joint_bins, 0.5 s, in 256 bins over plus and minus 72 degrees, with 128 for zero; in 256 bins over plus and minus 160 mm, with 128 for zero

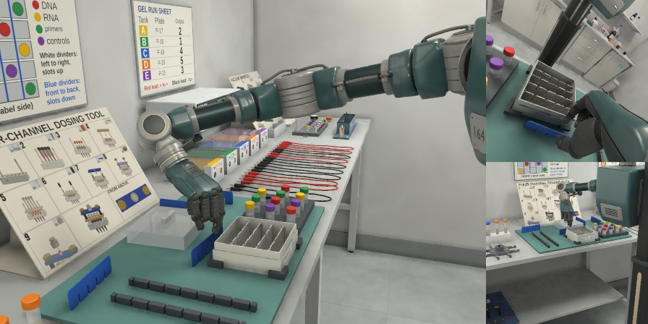R joints 76 31 -86 53 115 -104 -124, 546 -174 74, -6 3 -100, -84 53 7, 12, tips 15 28 125, 15 66 126, 6 44 74, -10 40 66, -21 39 60. Torso joints 695. Camera 420 603 439, 6 -96 -28, -100 -6 -2

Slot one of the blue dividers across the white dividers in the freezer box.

125 125 128 123 126 129 124 0 128 137 128 129 119 128 128 128 128 128 128 128 128 128 128 128
